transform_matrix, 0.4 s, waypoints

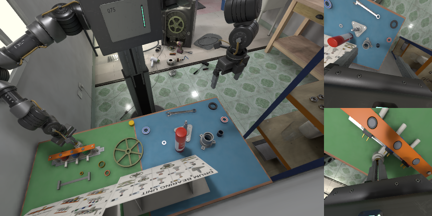R 362 -520 64, 0 0 -100, 67 -74 0, 5. L 564 287 384, 0 0 -100, 0 100 0, 110. Base. Camera 904 -126 852, -56 18 -81, 39 92 -6
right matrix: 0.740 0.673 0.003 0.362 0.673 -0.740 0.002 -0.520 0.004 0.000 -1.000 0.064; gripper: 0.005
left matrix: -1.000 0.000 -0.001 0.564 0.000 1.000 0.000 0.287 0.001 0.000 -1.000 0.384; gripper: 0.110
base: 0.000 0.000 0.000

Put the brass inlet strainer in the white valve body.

right matrix: 0.740 0.673 0.004 0.361 0.673 -0.740 0.002 -0.520 0.004 0.001 -1.000 0.059; gripper: 0.000
left matrix: -1.000 0.000 0.000 0.564 0.000 1.000 0.000 0.287 0.000 0.000 -1.000 0.384
